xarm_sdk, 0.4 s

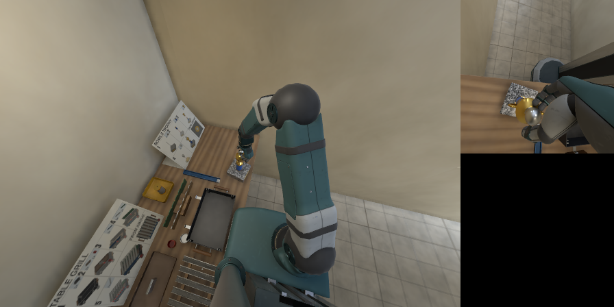R 479 248 275, 36 48 -80, -48 -64 -60, 43, tips 13 17 124, 22 75 125, 4 75 125. Camera 6 191 1026, 51 13 -85, 26 -97 0
arm.set_servo_cartesian([478.7, 248.5, 275.3, -143.1, 0.0, -37.0])
arm.set_gripper_position(382)
arm.move_thumb(13.5, 17.3, 124.2)
arm.move_index(21.7, 75.5, 125.3)
arm.move_middle(3.7, 75.5, 125.5)

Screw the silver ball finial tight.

arm.set_servo_cartesian([474.5, 242.7, 287.6, -143.1, 0.2, -37.0])
arm.set_gripper_position(659)
arm.move_thumb(15.4, 0.0, 124.2)
arm.move_index(21.4, 93.6, 125.3)
arm.move_middle(3.7, 93.5, 125.5)
